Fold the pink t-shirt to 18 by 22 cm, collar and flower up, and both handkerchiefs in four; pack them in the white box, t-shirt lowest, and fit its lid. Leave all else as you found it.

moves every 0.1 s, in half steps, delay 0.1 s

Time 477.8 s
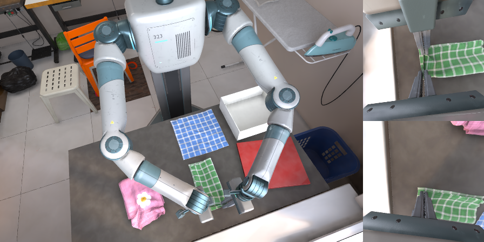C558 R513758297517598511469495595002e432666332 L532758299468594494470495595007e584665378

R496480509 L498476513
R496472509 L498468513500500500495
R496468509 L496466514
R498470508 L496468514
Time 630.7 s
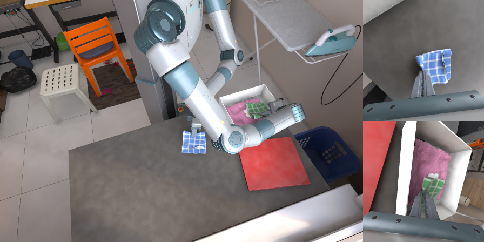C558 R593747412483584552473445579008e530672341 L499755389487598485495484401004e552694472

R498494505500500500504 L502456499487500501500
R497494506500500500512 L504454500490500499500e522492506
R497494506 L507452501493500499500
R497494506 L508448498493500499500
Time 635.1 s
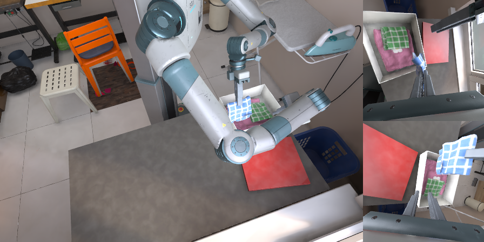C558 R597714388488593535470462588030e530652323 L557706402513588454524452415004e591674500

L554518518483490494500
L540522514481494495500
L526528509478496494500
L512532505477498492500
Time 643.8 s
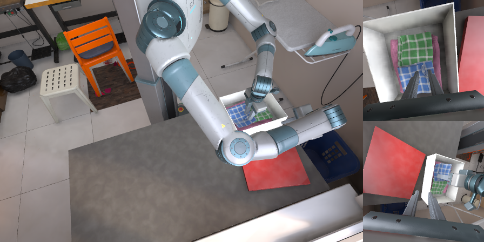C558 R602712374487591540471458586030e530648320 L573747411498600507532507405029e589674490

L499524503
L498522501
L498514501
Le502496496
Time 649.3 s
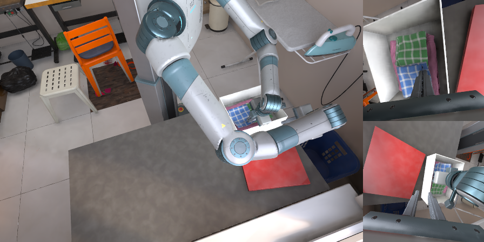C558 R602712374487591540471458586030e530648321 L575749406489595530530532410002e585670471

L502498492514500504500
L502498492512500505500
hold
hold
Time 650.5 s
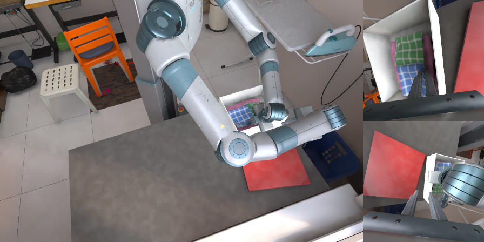C558 R602712371488591539478459589035e529648320 L576750404487591538529541413012e581667461

R497500463490528506500 L498496501500500500505
R497500463490528506504 L499494503500500500510
R498500464490528506500
R497500463490528506503 L499492503
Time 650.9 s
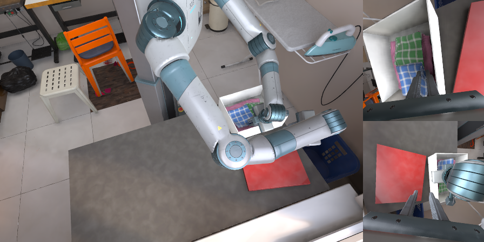C558 R602712364491593535495465593039e527647317 L576750403487591539529541414016e580667460

R497502463490528506500 L499484498
R495502464490528506500 L502472492
R496502465490528506500 L505464488
R497500463490526506504 L504460486497500499500
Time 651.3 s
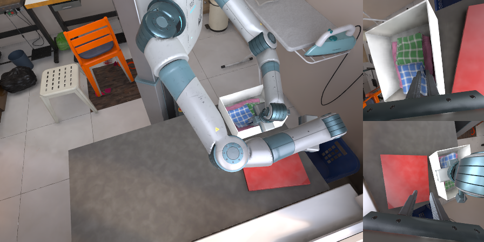C558 R602713357493595530513471595042e524646315 L577747402487591539529541414016e581666459

R497500463490526506500 L504456491492500498500e521480504
R498500464490528506500 L505454493488500495500
R496500465490528506500 L506454494484500495500
R496502465490528506505 L503454494484500495500
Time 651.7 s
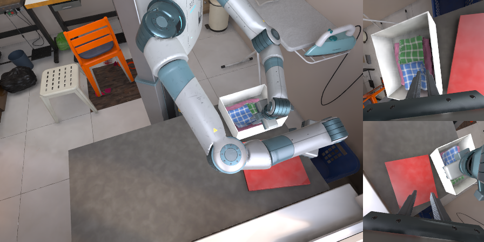C558 R602713349494597525532478592046e522644313 L578738400489594533530535411016e586663462

R497502463490526506500 L506454494483500494500e535478529
R495504464490528506500 L505454493484504495504e539466524
R496506465490530506500 L506466494486516499500e534466515
R495510466491532505504 L508478493488528502506
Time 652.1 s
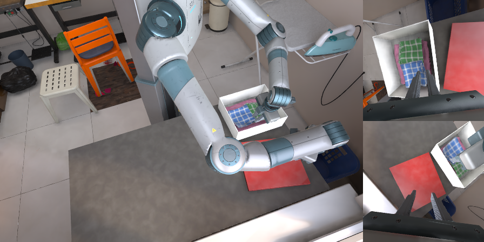C558 R601715342494598520549485586051e521643312 L579731398493597523528524407020e592658467

R496514468492532502500 L509486495491538505500
R496516468494534501500 L509488492491542505505
R494516469492534502500 L508488493491544505500
R494516469492534502504 L508490493491542505504
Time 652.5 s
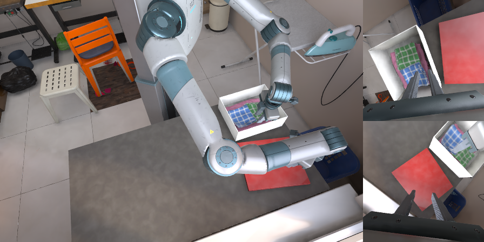C558 R601718336496598517566490574055e519644311 L581729396496598519503519402028e594655468

R494514469492534502500 L510488494491542505500
R496514468494534501500 L510490494491542505503
R496516468494534501500 L510490494491542505500
R494516469492534502505 L509490495491542505505
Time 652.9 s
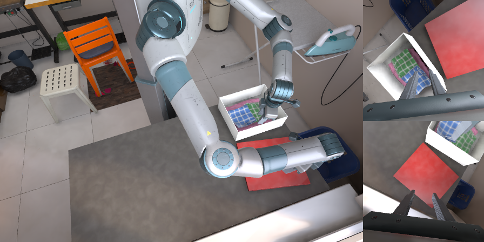C558 R600721330498599514580493559059e517645310 L583727395497599515477514404035e596653469

R494516469492534502500 L510488494491542505500e515480506
R496516468491534500500 L509488492491544505500e513480506
R496516468491534500500 L511492491490544503500e510482501
R495516466492534502504 L510500490492544502505
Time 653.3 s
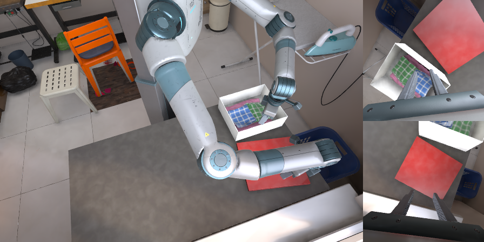C558 R599724324500600510590496543064e515646310 L584726393497599511454508411040e598651470

R493514467494534501500 L512502489494544501500
R494516469494532501500 L512504489494544501503
R494516469492532502500 L512504489493542499500
R495514471492532502500 L512504489493542499500
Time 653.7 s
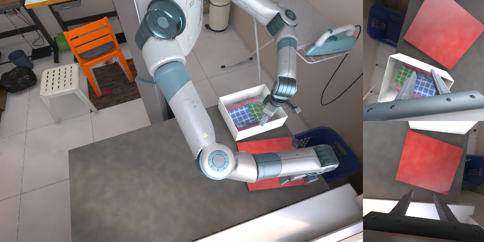C558 R599727318500600506597499524068e514646310 L587726391499600507432504427048e599648470

R496508481494522501500 L513504490495544498500
R498502492497512499503 L512504489496544500506
L512504489494544501500
R498498501500500500500 L511504487493544499500
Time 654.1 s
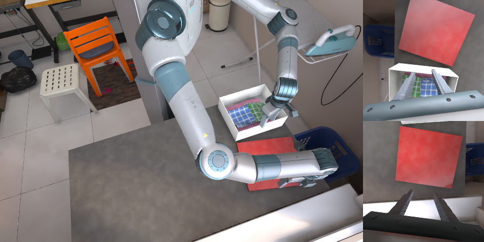C558 R598729315500600503599500511071e514647310 L589728388500600503413502451054e600647469

L512504489493544499500
L514504488493542499506e504488495
L515502489494542501500
L512502489494540501500
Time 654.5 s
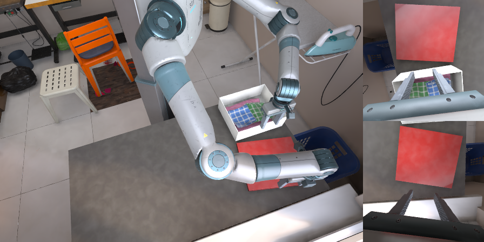C558 R598729315500600503599500511071e514647310 L592729386500600499403500476060e601645469

L506502494496528500500
L502500499497514499500
hold
hold
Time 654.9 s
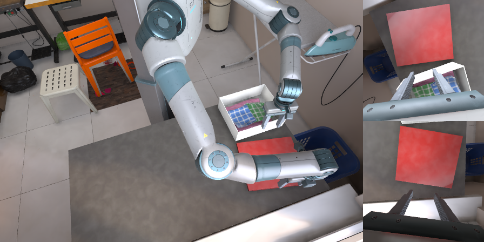C558 R598729315500600503599500511071e514647310 L593729385500600497401500488060e601645470

hold
R499514503 L499516503
R499532503 L501534502
R498546504 L499546503
R498546501 L499548503
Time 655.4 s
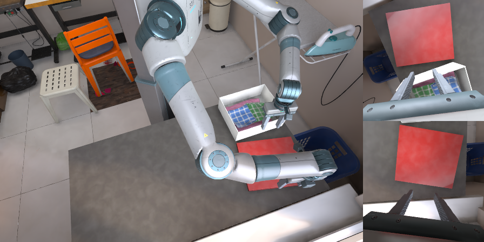C558 R598733315499600503599500511071e515649311 L593733384500600497401500489060e600647469

R498548501 L501546502
R498546501 L499548503500502500500
R499546503 L499548503
R499546503 L501548502
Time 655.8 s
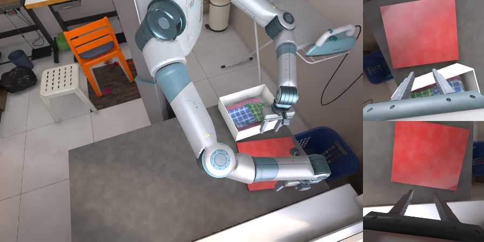C558 R598741314499600503599500511071e515652313 L593741385500600498401499489060e597651469

R499548503500502500500 L499548503
R498546501 L501544502499500498500
R499538503 L499538503e485514490
R499528503 L499530503
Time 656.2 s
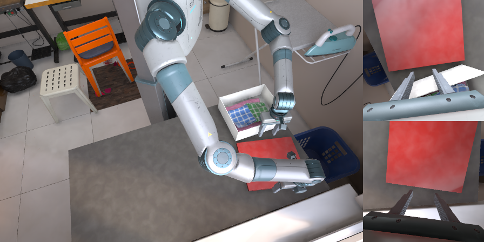C558 R598750314499600503599500511071e517656317 L594750385500600498401500489060e594656467

R498522501497500499500 L498522501
R498520501 L499522503
R499520503 L499520503
R499520503 L499520503
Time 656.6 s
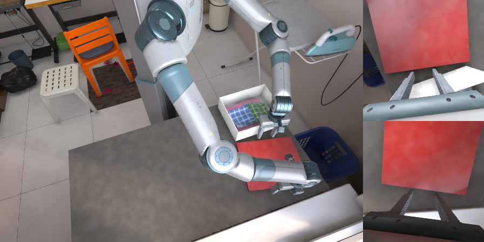C558 R598756314499600503599500511071e519659319 L594756385500600498401500489060e592658466

R498512504 L498514501
R498504504 L500506500
R498498505 L499498498
L499496498
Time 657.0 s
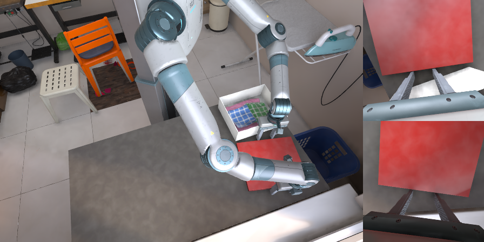C558 R598758315499600503599500511071e519659320 L594758384500600497401500489060e591659465

R497498506 L499496498
R497498506 L501498497
R497496506
R498496505 L499498498
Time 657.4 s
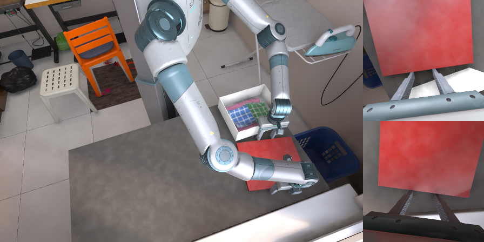C558 R598758315499600502599500511071e519660320 L594758384500600497401500489060e590659465

R498496505 L497498499
R499496507 L499498498
hold
R498498505
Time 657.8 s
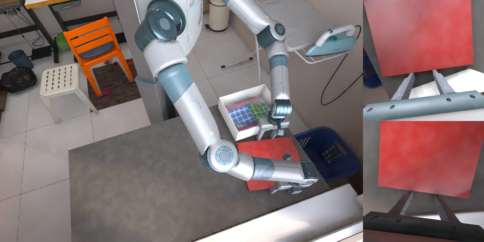C558 R598758316499600502599500511071e519660320 L594758383500600498401500489060e590659464

R498498505 L497496499
hold
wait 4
R498496508 L499496498
L501496497
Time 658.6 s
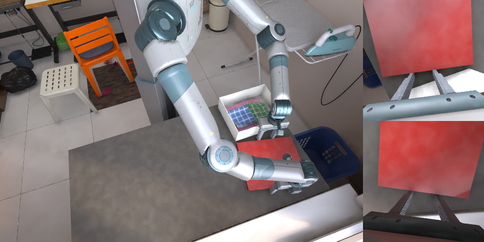C558 R598758316499600502599500511071e519660320 L594758383500600498401500489060e590659464

R498492508 L501492497
R499488507 L499486498
R499484507 L499482498
R499482507 L499480498
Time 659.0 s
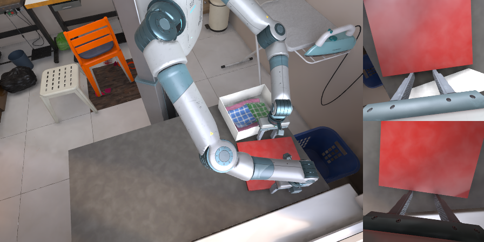C558 R598757316499600502599500511071e518659319 L594757383500600498401500489060e590658464

R499480507 L499480498
R499480507 L499480498
R500480509 L499482498
R500482509 L498482497
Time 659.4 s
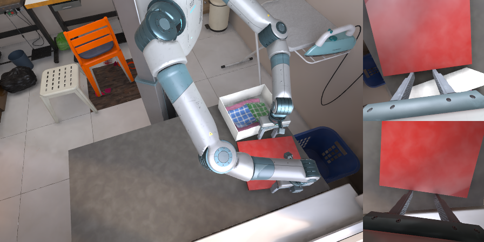C558 R598754316499600502599500510071e518658318 L594754383500600498401500490060e591657465

R500486509
L498490497
hold
hold
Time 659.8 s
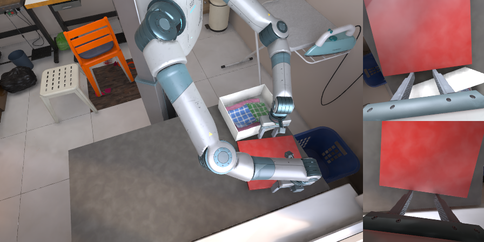C558 R598753316499600501599500511071e517657318 L594753383500600498401500489060e592657465

hold
R498502508 L499502498
R498508508504500500500 L499508498496500500500
R498514508 L499512498
R499514507504500500500 L499512498496500500500
R500514509 L499512498
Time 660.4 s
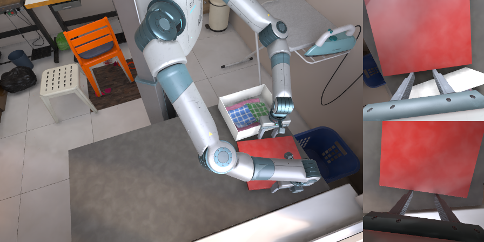C558 R598755316499600503599500510071e518658319 L594755383500600498401500490060e591658465

R499514507504500500500 L497512499495500498500
R499512507 L497514499
R499512507 L497512499
L499508498
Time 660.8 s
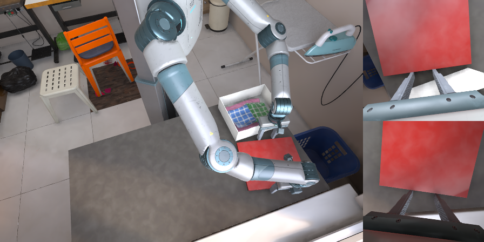C558 R598757316499600504599500510071e518659320 L594757383501600496401500490060e591659466

L499502498
R499500507
R499498510 L498498497
hold
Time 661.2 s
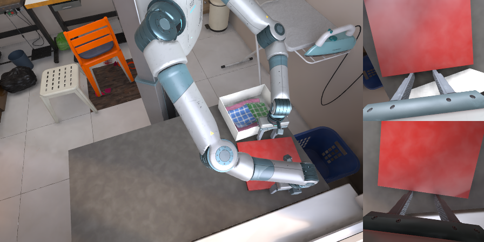C558 R598758316499600504599500510071e519660320 L594759383501600496401500490060e590660465

R500498512 L499496494
R498498513 L498496492
hold
hold
